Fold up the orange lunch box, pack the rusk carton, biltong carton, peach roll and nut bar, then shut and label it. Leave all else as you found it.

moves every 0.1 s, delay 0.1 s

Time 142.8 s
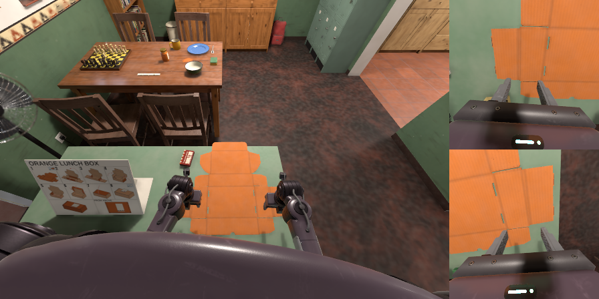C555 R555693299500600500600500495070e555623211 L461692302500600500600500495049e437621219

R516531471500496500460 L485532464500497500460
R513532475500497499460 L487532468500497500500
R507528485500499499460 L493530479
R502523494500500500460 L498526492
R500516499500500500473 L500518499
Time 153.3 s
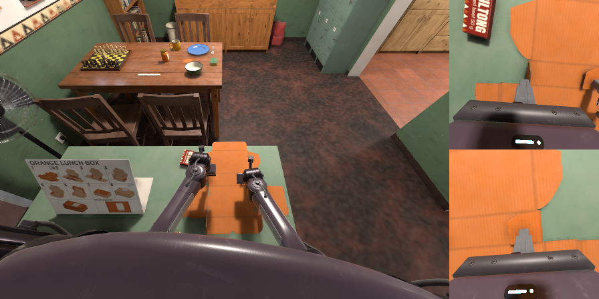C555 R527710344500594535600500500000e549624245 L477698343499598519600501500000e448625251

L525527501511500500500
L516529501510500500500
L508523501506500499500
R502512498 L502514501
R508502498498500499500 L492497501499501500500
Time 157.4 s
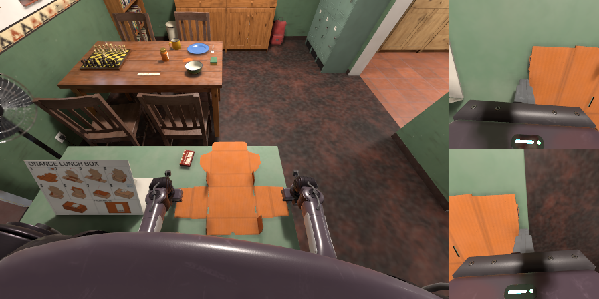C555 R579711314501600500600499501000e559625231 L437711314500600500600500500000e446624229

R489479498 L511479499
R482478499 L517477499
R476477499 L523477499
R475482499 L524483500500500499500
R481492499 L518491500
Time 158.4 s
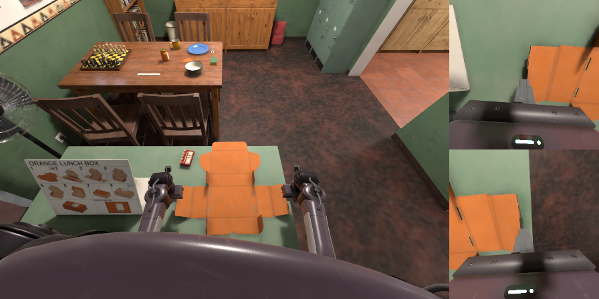C555 R577704315500600500600500501000e558625230 L439704314500600500600500501000e446624227

R493507498 L506507498
R482484499 L516485498
R476467498 L523468498
R469466498 L531466499
R467472499 L534471499
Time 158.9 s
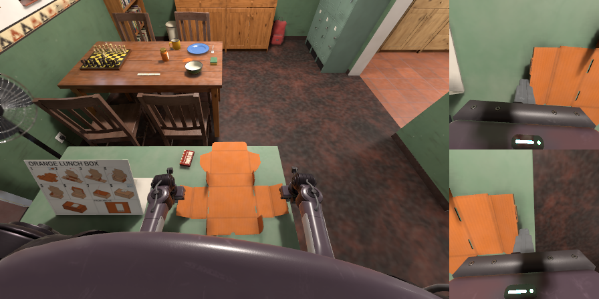C555 R573703314500600500600500501000e557625228 L443704314500600500600500501000e445623226

R465473500 L536473500
R462473499 L538473500
R459476499 L541475500
R456480499 L545479500
R452489498 L548489500
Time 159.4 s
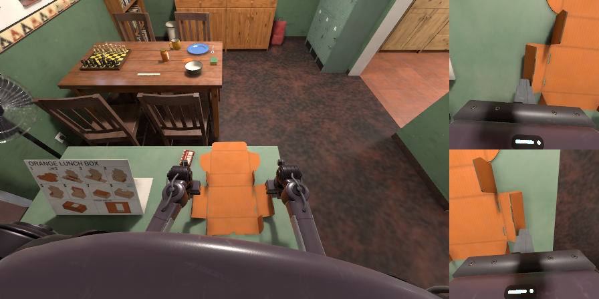C555 R553688314500600500600500501000e556625224 L463688314499600500600501501000e439623227

R449499499 L551499500
R449510499 L551510500
R455514499501500501500 L545514499
R482500499 L520501499
R509481498502500501500 L493484499
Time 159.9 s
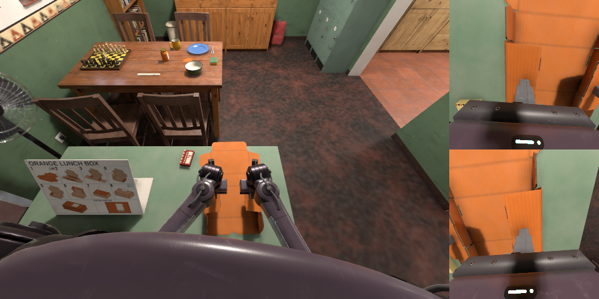C555 R527689314500600500600500501000e555625228 L489689314499600500600501501000e441625239

R523470492 L478472501
R526466485502500500500 L475466503
R522472482502500500500 L480470507
R515481483 L488479508
R509491490501500500500 L494489506
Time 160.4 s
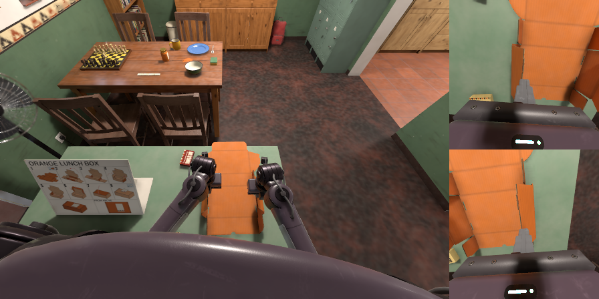C555 R535675309499600504600501501000e559625220 L482676316500600500600500501000e437625238

R503497497
hold
hold
R500499498
L500499499
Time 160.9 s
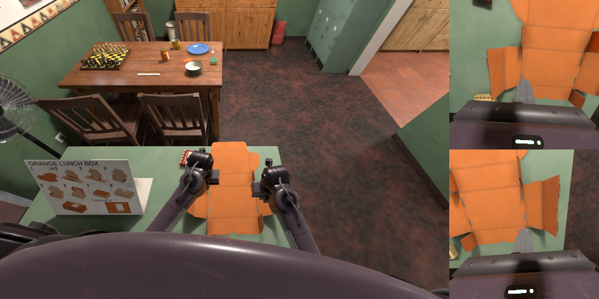C555 R537673307499600505600501501000e559624216 L480673318500600500600500501000e437625239

hold
L500499499
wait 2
R500500495502490499540 L513506500502500500540
R500501490504479498540 L528513501505500500540
R501502487505473498540 L539518501507500500540
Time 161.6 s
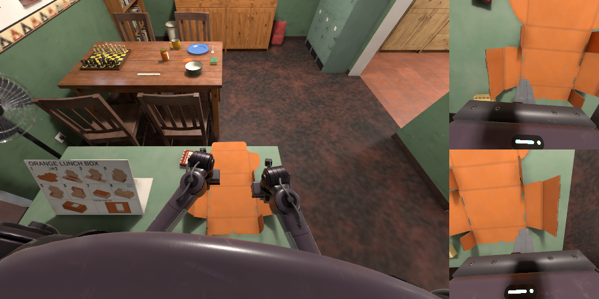C555 R538673306500600506600500507000e560624215 L482674318500600501600500501000e437625239

R501501486504471497540 L544523502508500500540
R501501486503470497540 L540533502508500500540
R500501487502469497540 L532541502509500499540
R500501487502470497540 L521545500509500499540
R500501486500470497540 L513546499508500499540
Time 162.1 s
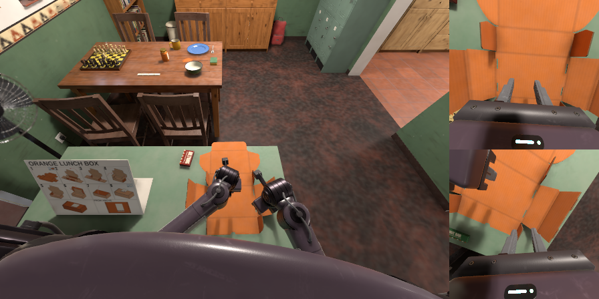C555 R537674299499599513581493559036e563621206 L503690319499599515600501501049e441625247

R500501486498470497540 L508538499507500499540
R500501486497470497535 L505528499505500499532
R500501487497470497500 L503517499
R500501487497470497500 L501511499
R500503489497472497500 L499507499
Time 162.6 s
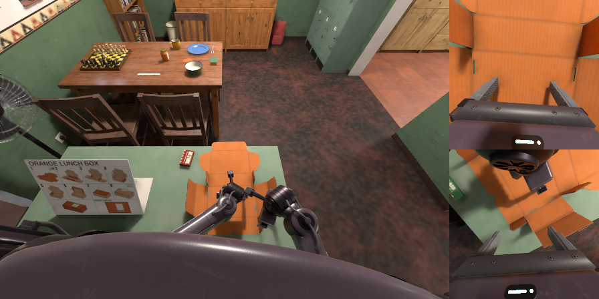C555 R538675292498600509534492594100e561620201 L508709320500597526600500501110e447625248

R500507491497475497500 L499505499
R501519493497485498500 L499507499
R501531494 L500509499
R501536497498500500500 L500509499500500500500
R502537500
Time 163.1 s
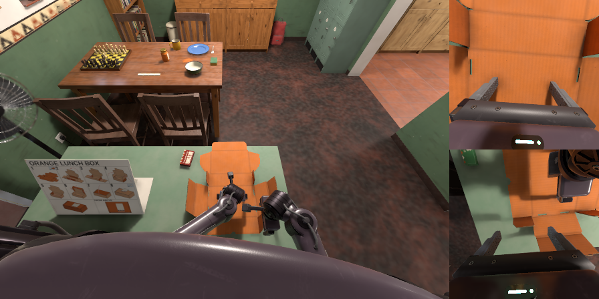C555 R539684288500600504498496600100e564620203 L508712320500597526600500501110e449625249

R502537501499500500500
R502536500498500500500
R501532500
R501525500
R501514500
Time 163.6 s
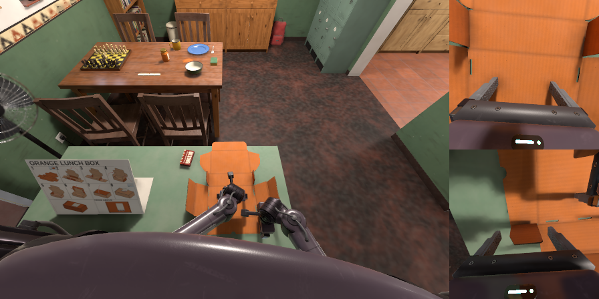C555 R539704288501600500498500600100e572621211 L508712320500597526600500501110e448625249

R500504502
R499499509
R500498515
R500491515
R500483513 L500509499
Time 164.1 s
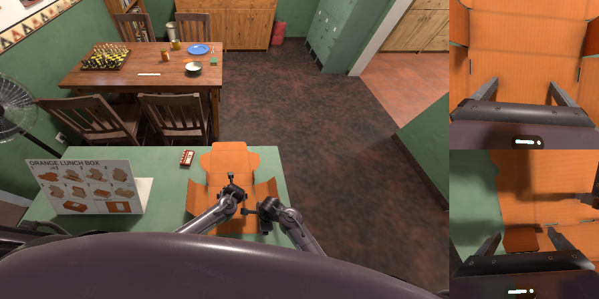C555 R540707292500600500498500600100e572622215 L508712320500597526600500501110e449625249

R500480515
R499479519
R498481524
R497485527
R497490530
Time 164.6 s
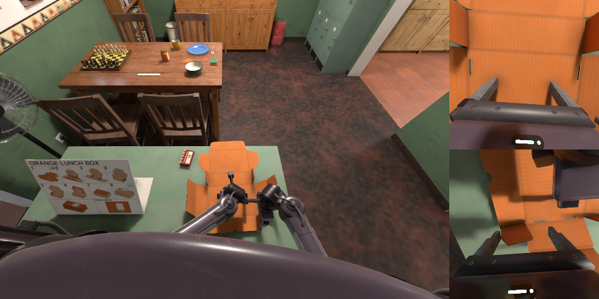C555 R539697300500600499498501600102e564624219 L508712321499596527600500502110e449625250

R497494531
R498499527500500500500
R498502524 L498507497499501500490
R498504518 L498494496
R499504511 L498480494500502500460
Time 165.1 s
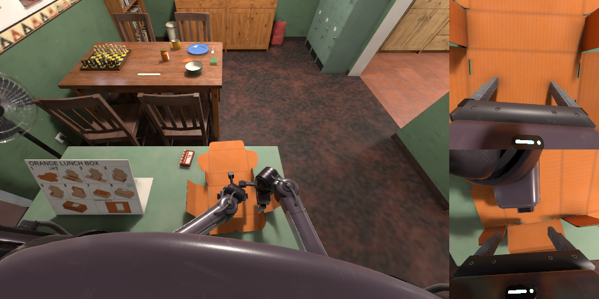C555 R538695314500600499499501600100e560625231 L508712320499597526600500502110e449625249

R499502504 L498469492500510501460
L496469488498518502460
L496475487496525503464
L496480488496529504500
L496482489496530504500
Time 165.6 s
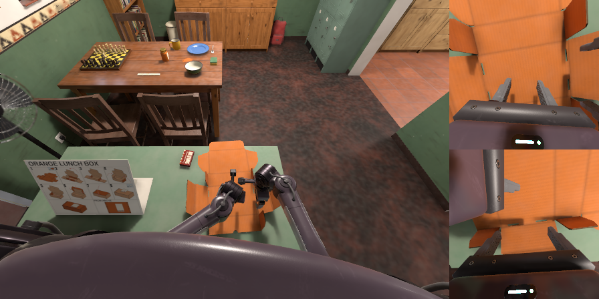C555 R538697317500600500499500600100e561625234 L507698315503597522597503477047e439625245

L496483488496531504500
L496485487496531504500
L497487485496530504500
L498489483496530504500
L499493481495530504500
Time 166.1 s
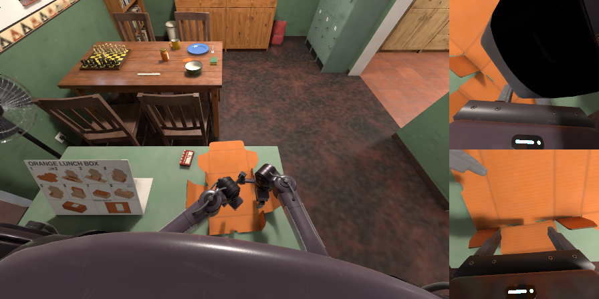C555 R538697317500600500499500600100e561625234 L505689308505599512567506426040e434625241

L500496480495530504500
L500499480496530504492
L499503482496529504500
L500508486496526503500
L500519489498515502500
